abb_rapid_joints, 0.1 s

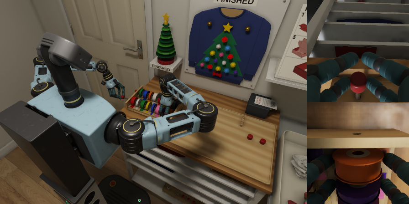R joints 87 46 -93 105 -93 86 58, 462 -168 47, 0 0 -100, -100 -3 0, 57, tips 19 -36 131, 19 37 131, -19 36 131, -19 -37 131. L joints 95 62 -107 110 -74 60 42, 451 176 42, 1 -42 -91, 100 3 0, 3, tips 19 12 129, 19 -7 128, -19 -17 131, -19 18 131. Torso joints 636. Base. Camera -218 -510 802, 63 40 -66, 51 -86 -4
T_ROB_R: MoveAbsJ [87.5,46.3,-93.1,105.4,-93.2,85.6,57.5], vmax, fine, tool0;
T_ROB_R: g_MoveTo 57.0;
T_ROB_R: Set_thumb [18.5,-35.9,130.9];
T_ROB_R: Set_index [18.6,37.3,131.4];
T_ROB_R: Set_middle [-18.6,36.4,131.4];
T_ROB_R: Set_ring [-18.6,-36.5,131.3];
T_ROB_L: MoveAbsJ [94.9,62.3,-106.6,109.5,-73.5,59.7,42.0], vmax, fine, tool0;
T_ROB_L: g_MoveTo 3.0;
T_ROB_L: Set_thumb [18.7,11.8,129.0];
T_ROB_L: Set_index [18.6,-7.3,127.6];
T_ROB_L: Set_middle [-18.6,-16.6,130.8];
T_ROB_L: Set_ring [-18.6,18.1,130.7];
Set_torso [635.8];
Set_base [0.0,0.0,0.0];

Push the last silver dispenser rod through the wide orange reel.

T_ROB_R: MoveAbsJ [87.3,46.4,-93.2,105.5,-93.4,85.4,57.6], vmax, fine, tool0;
T_ROB_R: g_MoveTo 39.9;
T_ROB_R: Set_thumb [18.5,-33.8,130.9];
T_ROB_R: Set_index [18.6,34.3,131.4];
T_ROB_R: Set_middle [-18.6,33.8,130.9];
T_ROB_R: Set_ring [-18.6,-34.0,130.8];
T_ROB_L: MoveAbsJ [94.7,61.0,-106.4,109.8,-74.0,59.1,43.6], vmax, fine, tool0;
T_ROB_L: Set_thumb [18.8,11.6,128.9];
T_ROB_L: Set_index [18.6,-7.0,127.3];
T_ROB_L: Set_middle [-18.6,-7.7,127.5];
T_ROB_L: Set_ring [-18.6,8.8,127.5];
Set_base [-0.1,-0.2,0.0];
